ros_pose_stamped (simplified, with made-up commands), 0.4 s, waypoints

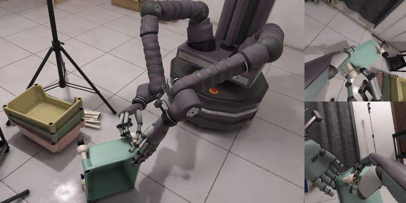R 803 -42 309, 64 60 -49, 76 -40 50, 26, tips 13 22 139, 23 63 139, 5 64 138, -9 37 57, -23 36 52. L 797 -47 336, 0 -87 -49, -67 -37 65, 34, tips 62 -118 82, 28 -162 107, 5 -172 114, -18 -162 110, -41 -136 96. Camera 1334 326 1024, -67 -39 -63, -57 82 11
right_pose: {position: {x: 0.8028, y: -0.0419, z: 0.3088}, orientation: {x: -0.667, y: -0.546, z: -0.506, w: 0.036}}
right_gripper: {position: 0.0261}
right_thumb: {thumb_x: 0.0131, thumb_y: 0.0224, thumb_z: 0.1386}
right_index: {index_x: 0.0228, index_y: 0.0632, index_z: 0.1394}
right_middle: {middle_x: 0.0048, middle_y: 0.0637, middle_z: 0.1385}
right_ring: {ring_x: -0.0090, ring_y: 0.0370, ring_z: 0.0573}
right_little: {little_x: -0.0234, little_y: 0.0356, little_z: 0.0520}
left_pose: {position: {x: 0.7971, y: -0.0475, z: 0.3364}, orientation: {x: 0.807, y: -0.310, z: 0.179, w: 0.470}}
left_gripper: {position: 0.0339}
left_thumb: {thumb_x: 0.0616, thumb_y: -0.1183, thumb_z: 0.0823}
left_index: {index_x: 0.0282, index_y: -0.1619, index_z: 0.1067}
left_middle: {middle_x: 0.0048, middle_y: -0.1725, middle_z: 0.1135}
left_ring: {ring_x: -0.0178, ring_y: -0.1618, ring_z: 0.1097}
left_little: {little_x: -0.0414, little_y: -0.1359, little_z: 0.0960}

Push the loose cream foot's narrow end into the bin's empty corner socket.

right_pose: {position: {x: 0.8033, y: -0.0388, z: 0.3048}, orientation: {x: -0.664, y: -0.549, z: -0.506, w: 0.039}}
right_gripper: {position: 0.0117}
right_thumb: {thumb_x: 0.0190, thumb_y: 0.0599, thumb_z: 0.1259}
right_index: {index_x: 0.0207, index_y: 0.0470, index_z: 0.1341}
right_middle: {middle_x: 0.0060, middle_y: 0.0478, middle_z: 0.1329}
right_ring: {ring_x: -0.0090, ring_y: 0.0370, ring_z: 0.0572}
right_little: {little_x: -0.0233, little_y: 0.0350, little_z: 0.0525}
left_pose: {position: {x: 0.8013, y: -0.0442, z: 0.3364}, orientation: {x: 0.801, y: -0.309, z: 0.169, w: 0.485}}
left_gripper: {position: 0.0158}
left_thumb: {thumb_x: 0.0616, thumb_y: -0.1183, thumb_z: 0.0822}
left_index: {index_x: 0.0247, index_y: -0.1526, index_z: 0.1169}
left_middle: {middle_x: 0.0036, middle_y: -0.1660, middle_z: 0.1221}
left_ring: {ring_x: -0.0190, ring_y: -0.1536, ring_z: 0.1188}
left_little: {little_x: -0.0413, little_y: -0.1360, little_z: 0.0960}
